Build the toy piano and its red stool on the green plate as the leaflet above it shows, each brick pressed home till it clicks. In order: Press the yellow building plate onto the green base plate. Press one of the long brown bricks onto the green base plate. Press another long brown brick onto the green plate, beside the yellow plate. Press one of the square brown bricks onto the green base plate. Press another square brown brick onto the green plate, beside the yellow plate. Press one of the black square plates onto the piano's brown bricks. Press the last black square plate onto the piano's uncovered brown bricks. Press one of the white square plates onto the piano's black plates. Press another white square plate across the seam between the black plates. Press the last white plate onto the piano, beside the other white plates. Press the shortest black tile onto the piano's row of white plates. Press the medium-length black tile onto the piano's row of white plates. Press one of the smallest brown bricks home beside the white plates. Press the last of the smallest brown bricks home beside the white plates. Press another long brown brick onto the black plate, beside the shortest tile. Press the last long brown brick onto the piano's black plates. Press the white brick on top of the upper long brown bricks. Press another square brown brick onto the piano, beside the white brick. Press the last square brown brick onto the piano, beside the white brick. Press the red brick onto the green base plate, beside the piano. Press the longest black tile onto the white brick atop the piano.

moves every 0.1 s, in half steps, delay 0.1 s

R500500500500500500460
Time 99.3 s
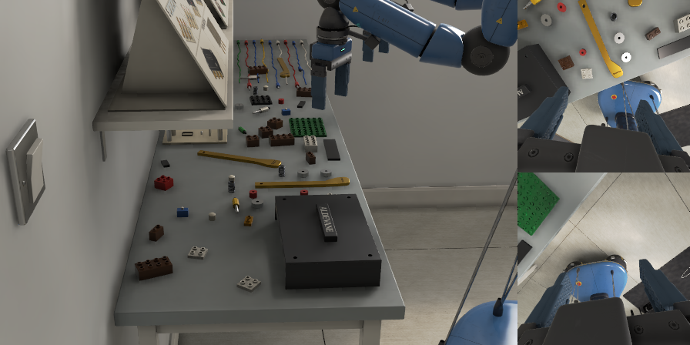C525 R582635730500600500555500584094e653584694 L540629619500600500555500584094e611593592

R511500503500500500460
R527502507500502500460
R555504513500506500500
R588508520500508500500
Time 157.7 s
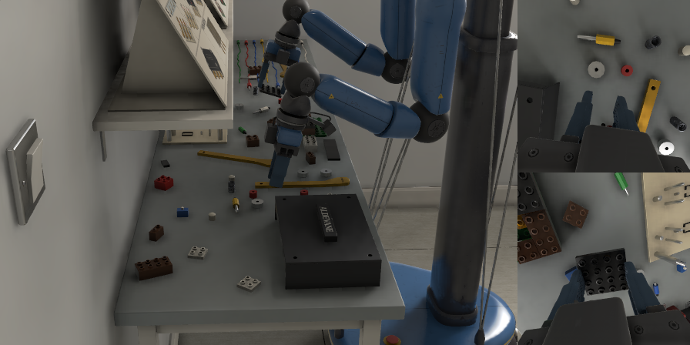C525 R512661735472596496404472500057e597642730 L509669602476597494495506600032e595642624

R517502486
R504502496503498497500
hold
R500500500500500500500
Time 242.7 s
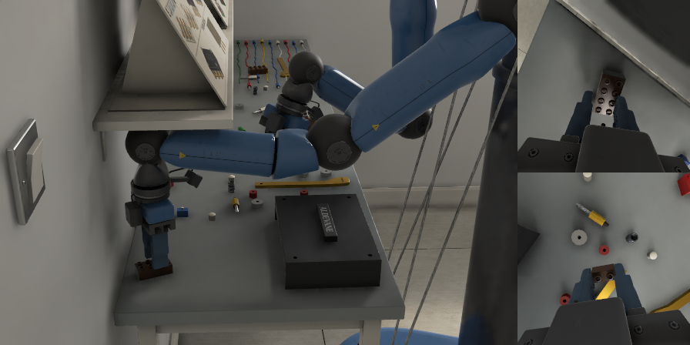C525 R505665612464592486427482566030e592649646 L453675531500600500455500589032e533617534

L490506504
L499510501
L500506500
hold
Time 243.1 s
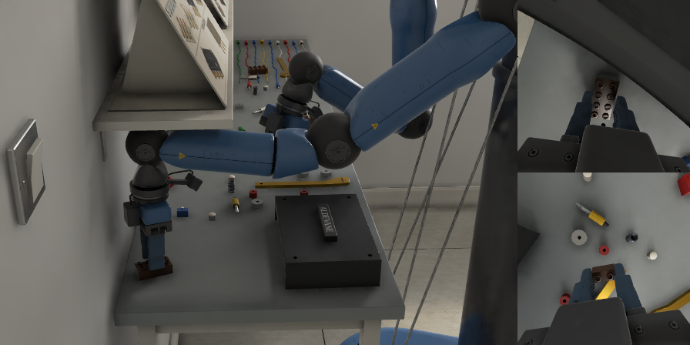C525 R505665612464592486427482566030e592649646 L452676531497600499460500592032e533617534

L500500500
L500500500500502500483
hold
L500498500500500500500
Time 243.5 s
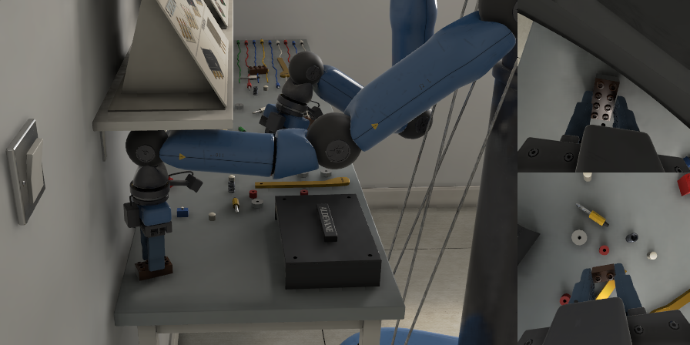C525 R505665612464592486427482566030e592649646 L452676531497600499461500592032e533617534

hold
hold
hold
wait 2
L501496499499500510500
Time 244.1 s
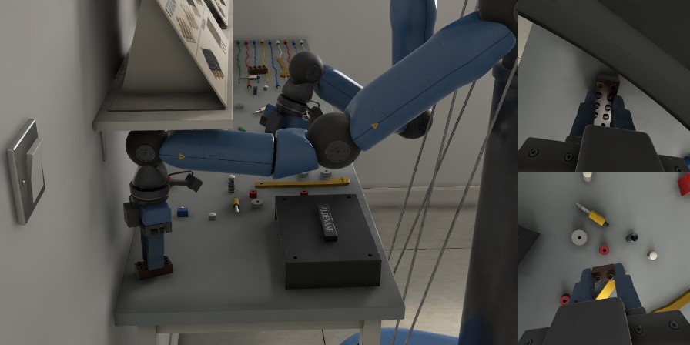C525 R505665612464592486427482566030e592649646 L452676531497600499460500592025e533617534

L501492499498500521500
L506488500497500534500
L510480501495502544500
L517472500494502551500
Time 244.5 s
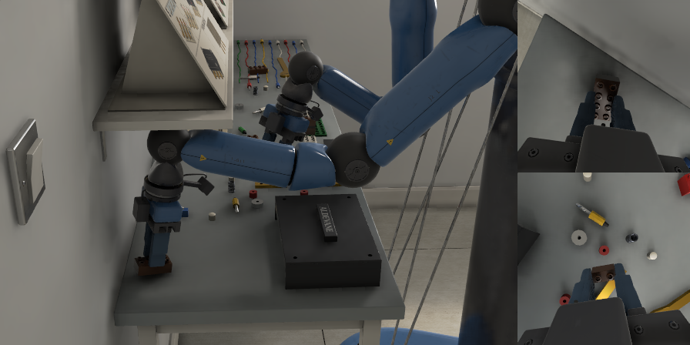C525 R505665612464592486427482566030e591649646 L452674531478598497461494592025e542626535

L527460493493502555500
L543450486491504557500
L565446469486506548500
R501498499 L585450453481508535500
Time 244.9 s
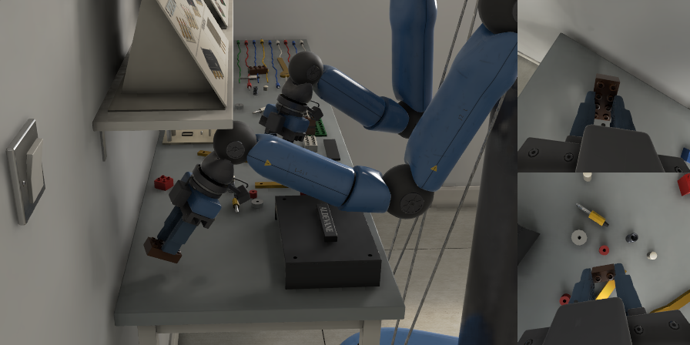C525 R505665612464592486427482566030e591649646 L460665529441581493468485594025e566642535

L598462446481510518500
L602476441482510504500
L605488441480508491500
L608498444483508480500
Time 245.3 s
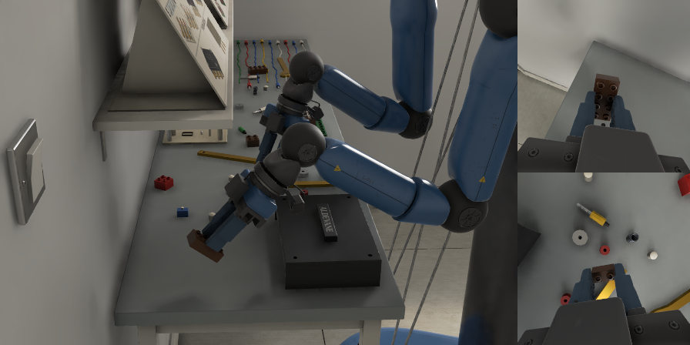C525 R505665612464592486427482566030e591649646 L482657517432572487477495597025e591649535

L609506446486510472500
L606512448489510466500
L598516454493510462500
L584518460496508462500
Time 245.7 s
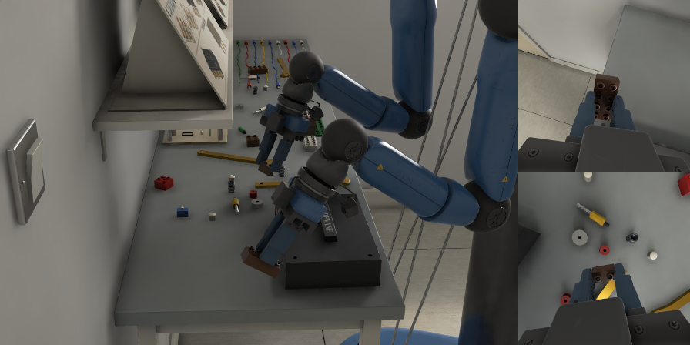C525 R505665612464592486427482566030e591649646 L505658506447584484485509598025e601650536

L558516471499506470500
L534510483500502480500
L514506494500500489500
L504502499
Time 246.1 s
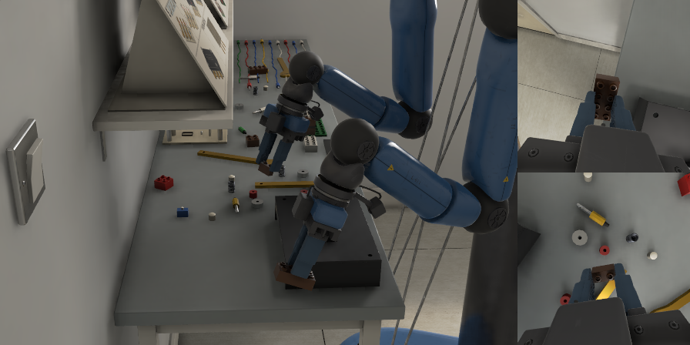C525 R505665612464592486427482566030e591649646 L516661500463592485490512599025e600650535

hold
hold
L500498500
R500492500e501492501 L500492500e500492500
R500478500e501478501 L500480500e501478501
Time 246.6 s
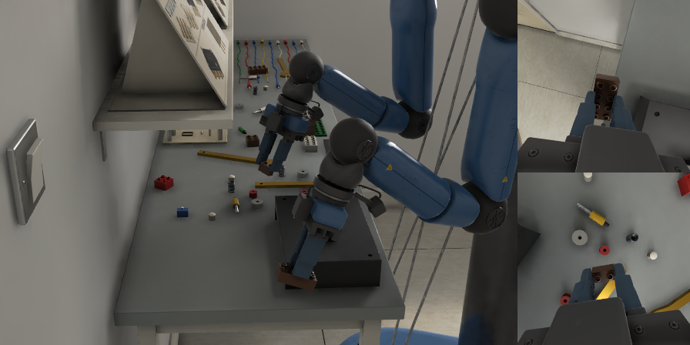C525 R505665612464592486427482566030e591649646 L516661500464592485490512599025e600650535

R500466500e501464501 L500466500e501464501
R500456500e500458500 L500454500e500458500
R501446501e496458499 L500446500e494456497
R500446500e496460499 L500448500e496458499
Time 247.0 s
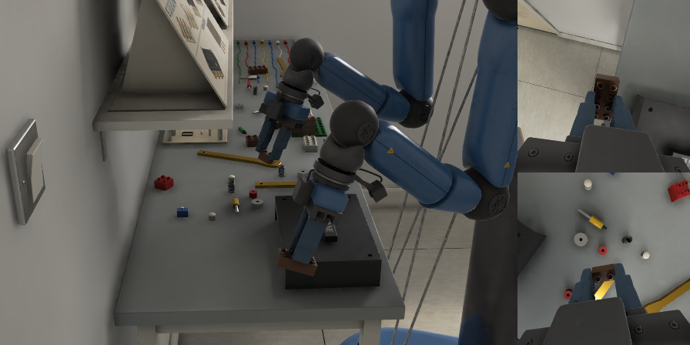C525 R505656612464592486427482566030e591642646 L516652500464592485490512599025e599643535

R500456500e500460500 L500456500e500458500
R500458500e500458500 L500456500e500458500
R501460501e501458501 L500458500e500458500
R500458500e501458501 L500458500e500460500
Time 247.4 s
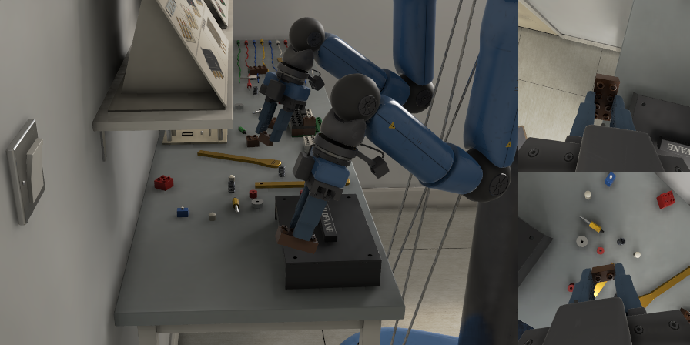C525 R505645612464592486427482566030e591633646 L516642500464592485490512599025e599633534

R500458500e500458500 L500458500e500460500
R500460500e501458501 L500458500e501460501
R500460500e501458501 L500460500e501460501
R500462500e501458501 L500462500e504460501
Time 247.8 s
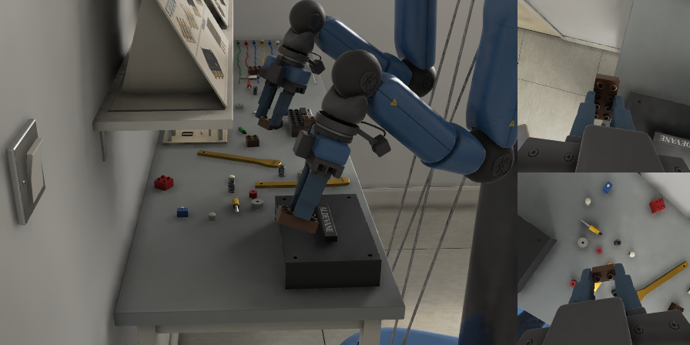C525 R505637612464592486427482566030e591624646 L516633500464592485490512599025e599624534

R500468500e507458504 L501470501e508460503
R501482501e508470503 L501482501e508472503
hold
hold
